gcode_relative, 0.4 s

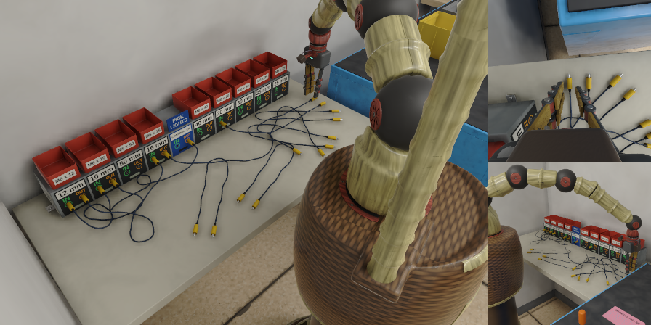R 493 -639 48, 0 0 -100, -96 29 0, 26. Base. Camera -44 602 883, 43 -60 -68, -82 -57 -2

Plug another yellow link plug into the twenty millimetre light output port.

G91 G1 X0.4 Y0.8 Z-23.7 A0.2 B0.2 C0.2 S0.0
